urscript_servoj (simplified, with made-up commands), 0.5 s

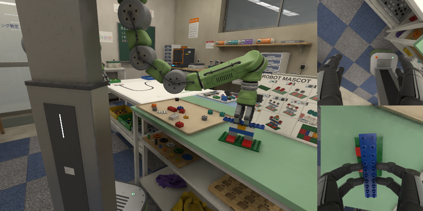R joints 87 11 33 68 121 147 55, 101 -671 87, 0 -1 -100, 93 -37 0, 26, tips 18 -22 129, 18 20 129, -18 20 130, -18 -21 130. L joints 6 -44 90 71 70 -159 154, 396 230 157, 0 0 -100, 0 -100 0, 126, tips 18 74 147, 18 -74 147, -18 -74 147, -18 74 147. Torso joints 667. Base. Camera -630 -495 369, 92 25 -30, 27 -96 1
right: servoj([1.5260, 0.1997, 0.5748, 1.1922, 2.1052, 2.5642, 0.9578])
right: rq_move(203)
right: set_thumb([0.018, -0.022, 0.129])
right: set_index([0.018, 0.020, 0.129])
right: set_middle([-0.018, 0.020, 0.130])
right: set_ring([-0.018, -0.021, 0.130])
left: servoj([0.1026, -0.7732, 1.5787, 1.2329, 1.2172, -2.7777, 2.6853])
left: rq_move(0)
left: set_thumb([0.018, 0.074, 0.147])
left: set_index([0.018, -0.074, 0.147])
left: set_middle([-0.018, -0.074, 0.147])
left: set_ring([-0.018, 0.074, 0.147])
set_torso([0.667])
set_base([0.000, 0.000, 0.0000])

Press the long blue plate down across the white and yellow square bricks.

right: servoj([1.5239, 0.2162, 0.4903, 1.1991, 2.1723, 2.4762, 1.0272])
right: rq_move(233)
right: set_thumb([0.018, -0.010, 0.124])
right: set_index([0.018, 0.000, 0.119])
right: set_middle([-0.018, -0.001, 0.118])
right: set_ring([-0.018, 0.001, 0.118])
left: servoj([0.0950, -0.7757, 1.5866, 1.2281, 1.2166, -2.7799, 2.6936])
